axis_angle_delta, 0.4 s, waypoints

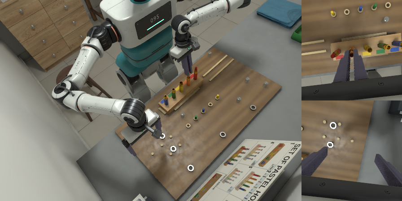R 494 -358 175, 0 0 -100, 6 -100 0, 128. L 349 17 166, 18 1 -98, 6 -100 0, 10. Base. Camera 809 -448 970, -48 24 -84, 62 77 -14

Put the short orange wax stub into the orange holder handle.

right position: 0.0 0.0 0.0
left position: 0.0 0.1 -1.1; rotation: -0.73 0.68 0.11 0.2; gripper: 0.8
base: 0.0 0.0 0.0
